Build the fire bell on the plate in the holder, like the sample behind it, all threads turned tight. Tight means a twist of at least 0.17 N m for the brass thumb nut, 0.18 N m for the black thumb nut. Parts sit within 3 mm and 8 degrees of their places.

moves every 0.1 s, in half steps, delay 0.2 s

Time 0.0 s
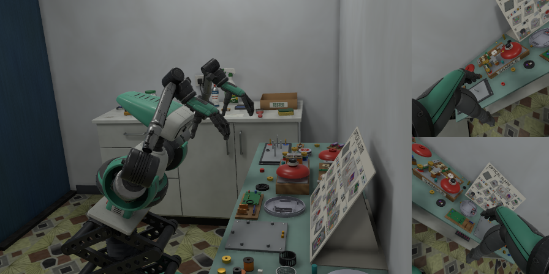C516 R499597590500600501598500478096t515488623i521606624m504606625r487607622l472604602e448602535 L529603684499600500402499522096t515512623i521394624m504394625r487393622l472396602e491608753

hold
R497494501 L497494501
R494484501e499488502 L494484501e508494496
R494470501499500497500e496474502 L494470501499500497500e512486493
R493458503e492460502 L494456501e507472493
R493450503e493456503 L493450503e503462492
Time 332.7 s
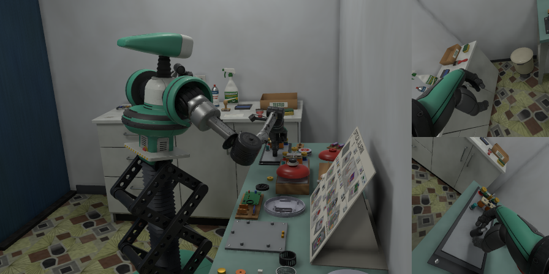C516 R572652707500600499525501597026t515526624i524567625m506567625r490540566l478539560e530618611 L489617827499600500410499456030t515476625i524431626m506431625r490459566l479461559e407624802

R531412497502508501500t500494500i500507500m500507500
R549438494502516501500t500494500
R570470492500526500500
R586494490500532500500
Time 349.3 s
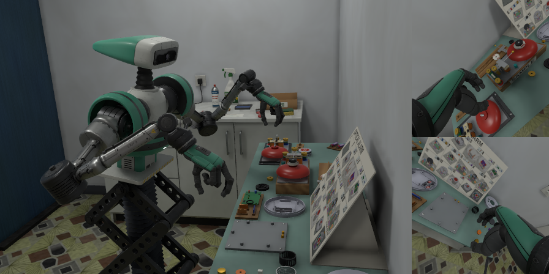C516 R495616513499600500595501470049t515514624i524579625m506579625r490540566l479539560e395603519 L565617681499600501412499547030t515476625i524431626m506431625r490459566l479461559e496624733

B499491479
hold
hold
hold
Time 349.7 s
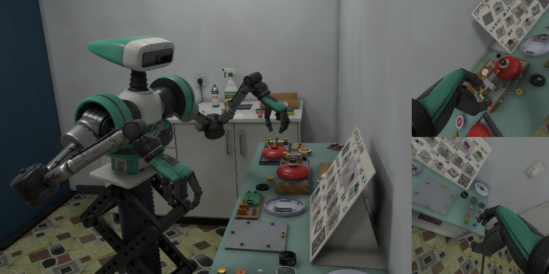C516 R477616501500600500591500459049t515514624i524579625m506579625r490540566l479539560e379604518 L566617660500600501417499556030t515476625i524431626m506431625r490459566l479461559e503624719

hold
hold
hold
hold
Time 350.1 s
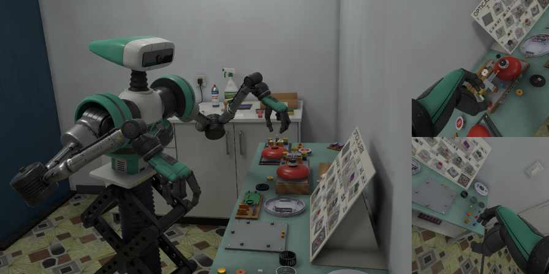C516 R477616501499600500591501459049t515514624i524579625m506579625r490540566l479539560e378603518 L566617661499600501418499557030t515476625i524431626m506431625r490459566l479461559e504624719

hold
L518510491498480496500t500501500i500499500m500499500
L538520479494458494500t500507500i500493500m500493500
L549528470493444493500t500509500i500490500m500490500
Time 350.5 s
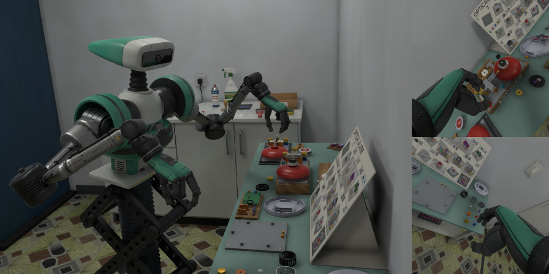C516 R477616501499600500591501459049t515514624i524579625m506579625r490540566l479539560e378603518 L566617660500600500417499556030t515476625i524431626m506431625r490459566l479461559e504624719

L553530468492438490500t500508500
L554532469493438488500
L554530469492438490500
L554530469492438490500
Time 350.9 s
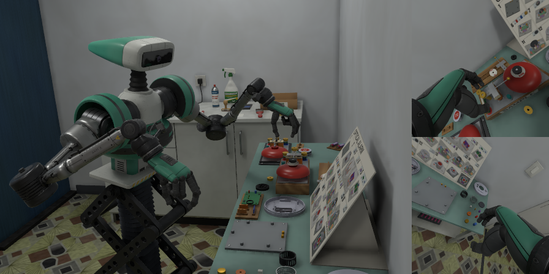C516 R477616501499600500591501459049t515514624i524579625m506579625r490540566l479539560e378603518 L576623654506600497402506520048t515484625i524421626m506421626r490459566l479461559e507625714

L554530466491436489500
L554532466488438489500
L553532468486438493500
L554532469486440493500
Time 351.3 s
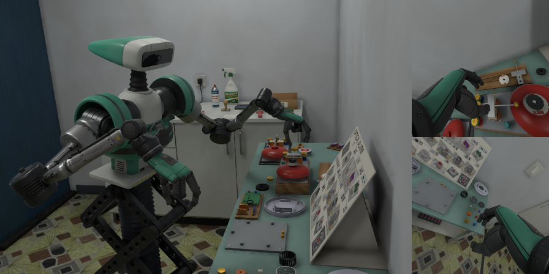C516 R477616501499600500591501459049t515514624i524579625m506579625r490540566l479539560e378603518 L586628649513599497403512481050t515485625i524421626m506421626r490459566l479461559e512627705

L554530469484440492500
L553532471484440492500
L552534469484440492500
L545540472486446493500
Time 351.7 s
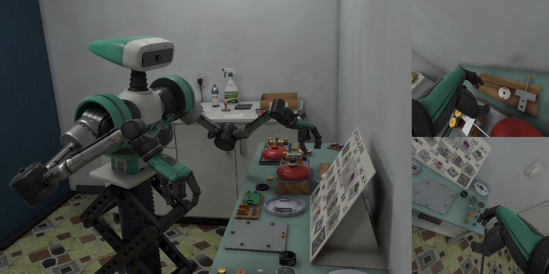C516 R477616501499600500591501459049t515514624i524579625m506579625r490540566l479539560e378603518 L599636642521597493424513437050t515485625i524421626m506421626r490459566l479461559e518629684

L534546477487456494500
L522552488492474497500
L511550495
L503534499
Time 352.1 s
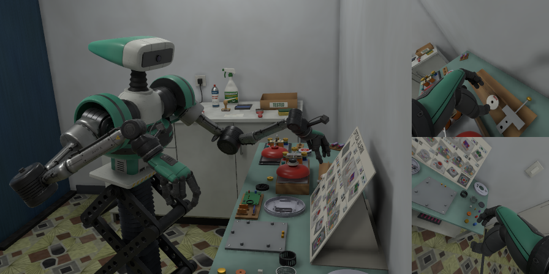C516 R477616501499600500591501459049t515514624i524579625m506579625r490540566l479539560e378603518 L608644637528596493451508413050t515485625i524421626m506421626r490459566l479461559e520628671

hold
hold
hold
hold
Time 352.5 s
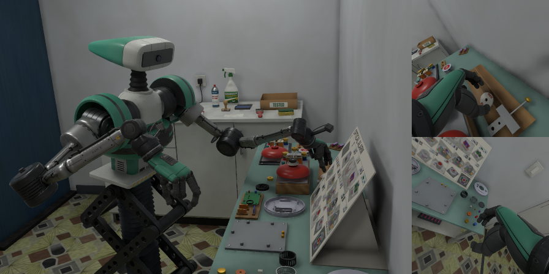C516 R477616501499600500591501459049t515514624i524579625m506579625r490540566l479539560e378603518 L609650636529596493452508413050t515485625i524421626m506421626r490459566l479461559e519629670

L500516500502498504500
L501532498503498507500
L501538498
L501532498
L500524500
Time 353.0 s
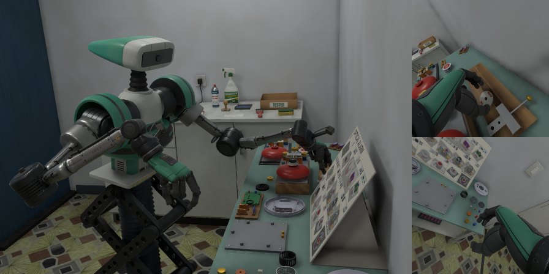C516 R477616501499600500591501459049t515514624i524579625m506579625r490540566l479539560e378603518 L609654636526596495453508412050t515485625i524421626m506421626r490459566l479461559e519629669

L499518502
L499510502
L500504500
hold
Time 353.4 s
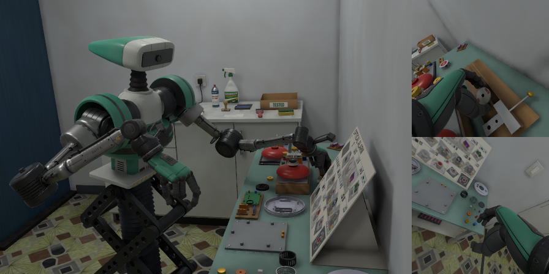C516 R477616501499600500591500459049t515514624i524579625m506579625r490540566l479539560e378603518 L609659636526596494453508412050t515485625i524421626m506421625r490459566l479461559e518630669

hold
L500502500
L500500500t500496500i500504499m500503500
Lt500491500i500510499m500509500
Lt500498500i499502500m500503500
Lt500494499i499503500m500502499r500500499l500500499
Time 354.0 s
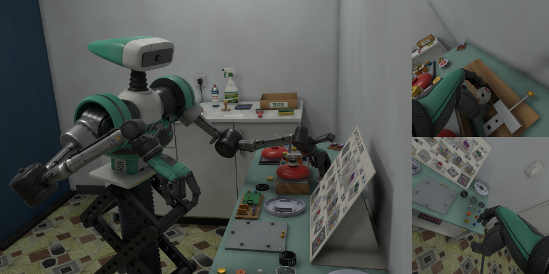C516 R477616501499600500591501459049t515514624i524579625m506579625r490540566l479539560e378603518 L609659636526596494452507412046t515484625i524423625m506422625r490459566l479461559e518630669

Lt500493499i499502500m500501499r500500497l500500497
Lm500503499
L500498500t500494499i500503499r500500497
Lt500494499i500504499m500504499r500500497l501499498
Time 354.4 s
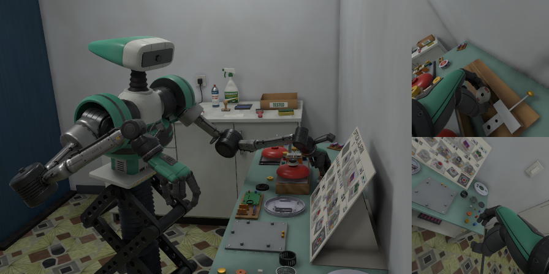C516 R477616501499600500591501459049t515514624i524579625m506579625r490540566l479539560e378603518 L609659636526596494452508412038t515479624i523427626m506425625r490459564l479461557e518630669

Lt500495499l501499498
Lt500496500i500503500m500503500r500499498l500499498
hold
Lm500502500
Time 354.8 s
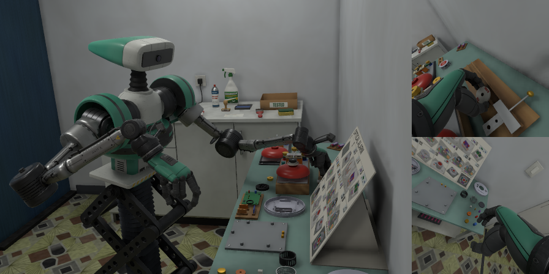C516 R477616501499600500591501459049t515514624i524579625m506579625r490540566l479539560e378603518 L609659636526596494452508412037t515479624i524427625m506426625r490459561l479460555e518630669

hold
hold
L501472503
L500444507500502500500
L506434521503516499500e515488532
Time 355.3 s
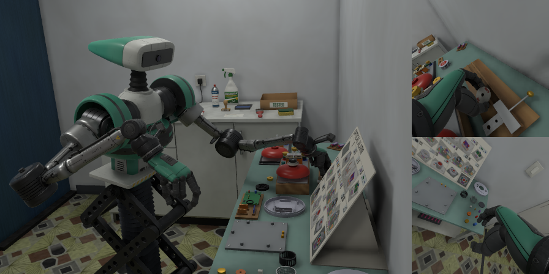C516 R477616501499600500591501459049t515514624i524579625m506579625r490540566l479539560e378603518 L609659636526596494452508412037t515479625i524427626m506426625r490459560l478459554e518630669

L508446539506532502500
L515464560511548502500t501494499
L517480572513558502500
L518490577513564502500
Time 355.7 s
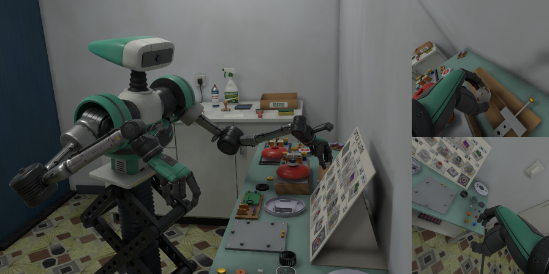C516 R477616501499600500591501459049t515514624i524579625m506579625r490540566l479539560e378603518 L610646642524597493440510421037t515479625i524427626m506426625r490459560l478459554e520628679

L520492578513566502500t501494499
L519490580514566500500t501493499i499503499m500503499r500499499l500500499
L517490579514564500500t501492498i499505499m500504499r500499498e479468601
L514492577513564502500
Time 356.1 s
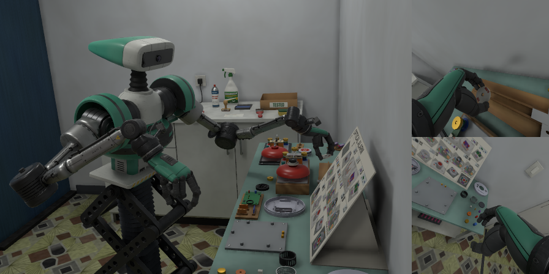C516 R477616501499600500591501459049t515514624i524579625m506579625r490540566l479539560e378603518 L614645657519598493411514456037t516479625i524427626m506426625r490459560l478459554e515627700

L510492576513566502500l500499499
L501492570513566502500t501492499
L493492568513566502500
L487492563513564502500
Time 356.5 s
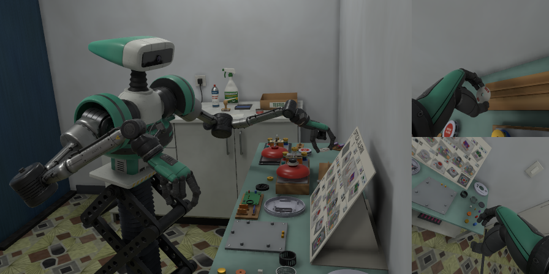C516 R477616501499600500591500459049t515514624i524579625m506579625r490540566l479539560e378603518 L616643671515599494401515495037t516479624i524427625m506427625r490458558l478459553e512621714

L480492559512564501500
L473494554509566501500
L466494552505568503500
L456492548505568503500
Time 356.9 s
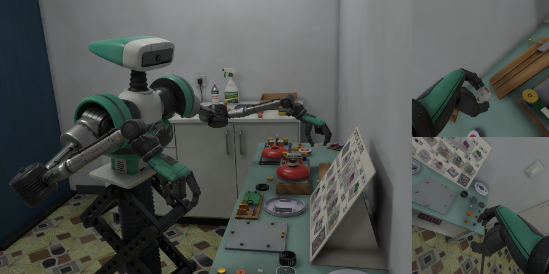C516 R477616501499600500591501459049t515514624i524579625m506579625r490540566l479539560e378603518 L613641686512599497412512545037t516479624i523428625m506427625r490458558l478458552e507611726

L450492543505568503500
L443494539507568504500
L435494536506568506500
L428494532506568506500
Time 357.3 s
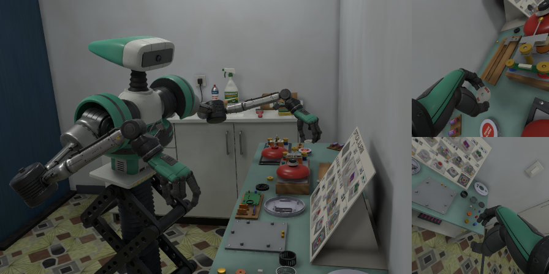C516 R477616501499600500591501459049t515514624i524579625m506579625r490540566l479539560e378603518 L604640695509599496442509581037t516479624i523428625m506427625r490458558l478458552e506608729

L424494531506568506500
L422494530507568507500
L422496530507568507500
L422494530506566506500e492476516
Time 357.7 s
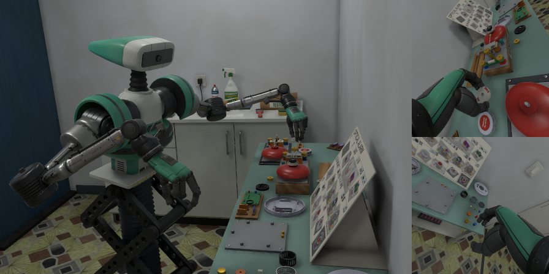C516 R477616501499600500591501459049t515514624i524579625m506579625r490540566l479539560e378603518 L591638701505600496479505598037t516479624i523428625m506427625r490458558l478458552e506606730

L425498530506564506500e487464523
L441512521506550506500e488464521
L462524513504532505500e493472514
L481522507502516504500t500493499i500504500e496486507
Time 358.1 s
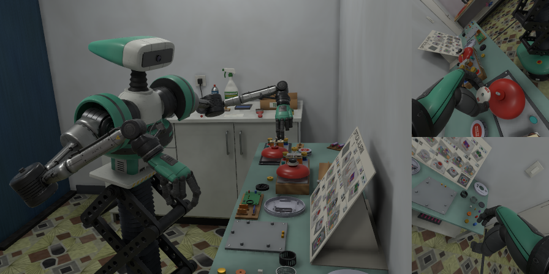C516 R477616501499600500591501459049t515514624i524579625m506579625r490540566l479539560e378603518 L575637708501600498529501596037t516479624i523428625m506427625r490458558l478458552e503599735

Lt500494499m500503499l501501500e499494502
L497500501i500503499r500500501l501501501
hold
Li499503499r500501501
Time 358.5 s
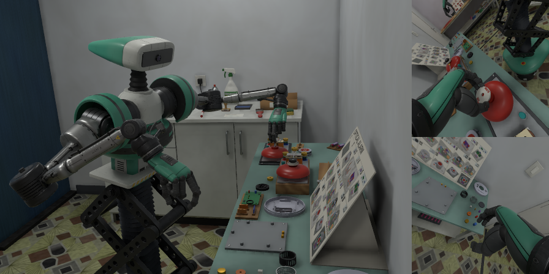C516 R477616501499600500591501459049t515514624i524579625m506579625r490540566l479539560e378603518 L571641709499600499539501592037t516479624i524427626m506427625r490458558l478459552e503598736

L500502500
L500508500502502501500
L501514498
L501514498502502501500
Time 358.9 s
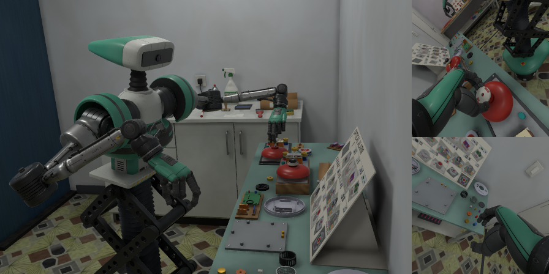C516 R477616501499600500591501459049t515514624i524579625m506579625r490540566l479539560e378603518 L571641709499600500539501592037t516479624i523427625m506427625r490459559l479459553e503598736

L500514500
L500512500
L500510500
L500506500
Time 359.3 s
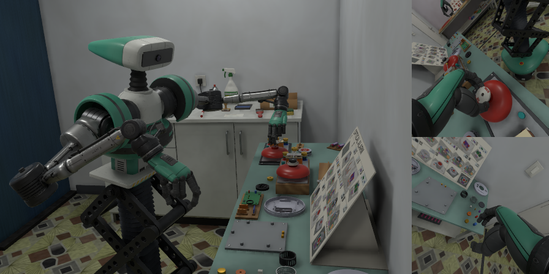C516 R477616501499600500591501459049t515514624i524579625m506579625r490540566l479539560e378603518 L571643709498600501540500592037t516479624i523427625m506427625r490459559l479459553e504598735

hold
hold
hold
L500506500
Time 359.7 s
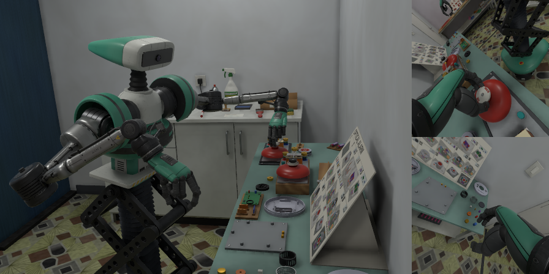C516 R477616501499600500591501459049t515514624i524579625m506579625r490540566l479539560e378603518 L571645709498600501540500592037t516479624i523427625m506427625r490459559l479459553e504598735

L500514500
L500516500
L500512500t500495499i500502500m500502500
Lt500498500i500501500m500501500
Lt500501500i500499500m500499500
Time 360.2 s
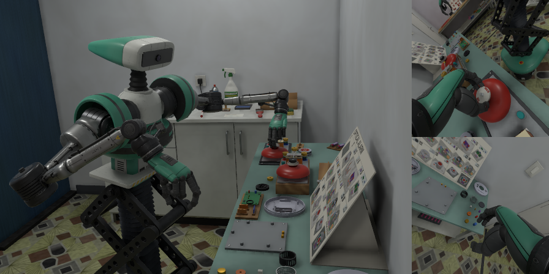C516 R477616501499600500591501459049t515514624i524579625m506579625r490540566l479539560e378603518 L571647709498600501540500592037t516479624i523427625m506427625r490459559l479459553e503599735

Lt500502500i500499500m500499500
Lt500502500i500498500m500498500
Lt500502500i500497500m500497500
Lt500504500i500496500m500496500r500500501l500500501
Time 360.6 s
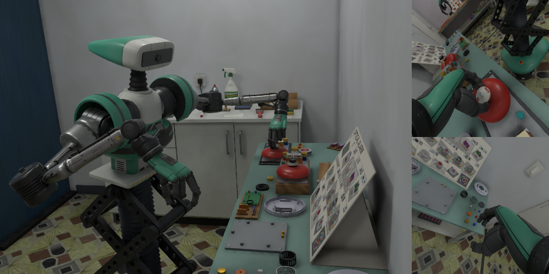C516 R477616501499600500591501459049t515514624i524579625m506579625r490540566l479539560e378603518 L571648709498600501540500592040t516481624i524426625m506426625r490459559l479459553e503599735

Lr500501503l500501502
Lr500502503l501502503
Lr500502503l501502503
Lr500500502
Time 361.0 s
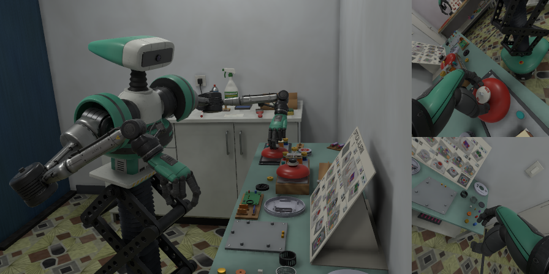C516 R477616501499600500591501459049t515514624i524579625m506579625r490540566l479539560e378603518 L571648709498600501540500592047t515484624i524422625m506422625r490459561l478460555e503599735

Lr500500502l500500502
Lr500500502
hold
Lr500500502l500500501
Lr500499501
Ll500499501
L500494500
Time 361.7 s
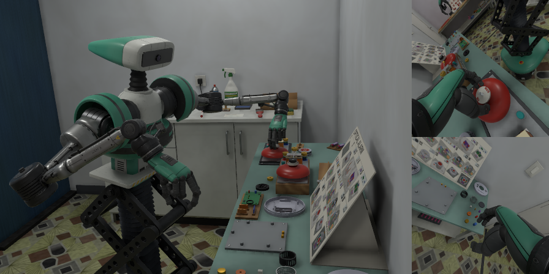C516 R477616501499600500591501459049t515514624i524579625m506579625r490540566l479539560e378603518 L571648709498600501540500592048t515485624i524422625m506421625r490460566l479462559e503599735

L499470497
L502442494t500497500i500503500m500503500
L511426483501498498500t500495500i500505500m500505500e511466502
L520426470501492498500i500505500m500505500e517456499
L529444457500480500500t499499500i500501500m500501500
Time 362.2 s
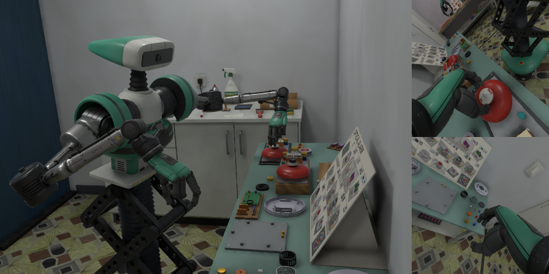C516 R477616501499600500591501459049t515514624i524579625m506579625r490540566l479539560e378603518 L571642708498600501540500592047t516484624i524422625m506422625r490460566l479461559e504598735

L533464450497468501500t500496500i500502500m500502500r500500499l500500499
L540484440498460499500t500499500m500502500r499500500l500501500
L544496433500460500500t500497500
L549502427500460500500t500493499i500504500m500504499r500500498l500500498
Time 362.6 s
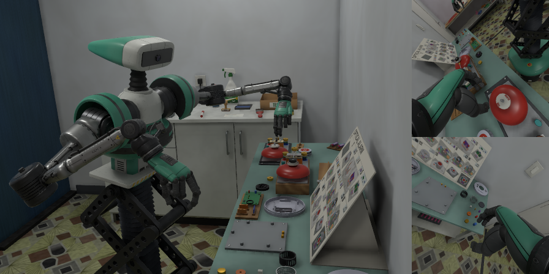C516 R477616501499600500591501459049t515514624i524579625m506579625r490540566l479539560e378603518 L578630699499600501525500597038t515479625i524427625m506427625r490460565l479461559e508591734

L551504423498460499500t500499500i500501500m500501500r500500501l501500500
L549504422499460497500i500499500r500500501
L546504423499460497500i500498500
L543504421499460497500m500499500l500500501
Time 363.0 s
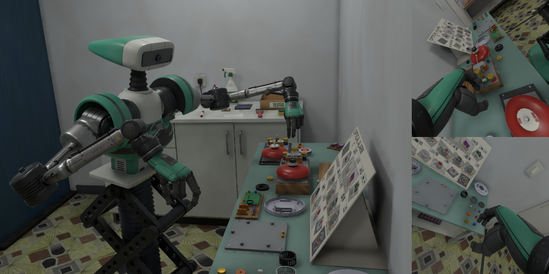C516 R477616501499600500591501459049t515514624i524579625m506579625r490540566l479539560e378603518 L587631684498600501497499600031t515476624i524430625m506430625r490460565l479461559e513597728

L539504420499460497500
L533504418501460498500
L530506419501460498500
L525506416499460497500
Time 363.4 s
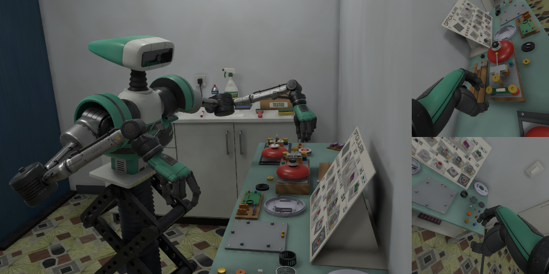C516 R477616501499600500591501459049t515514624i524579625m506579625r490540566l479539560e378603518 L595631671499600501473499596034t515478624i524428625m506429625r490460566l479461560e517601723

L520506415499460497500
L516504415498460499500
L513504412498460499500
L508504412499460497500
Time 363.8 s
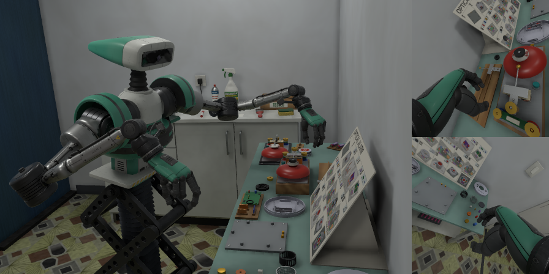C516 R477616501499600500591501459049t515514624i524579625m506579625r490540566l479539560e378603518 L601633652499600501444498583034t515478624i524428625m506428625r490460566l479461560e522605714

L504506411501460498500
L501504412500460500500
L498504410500460500500
L498504410498460499500
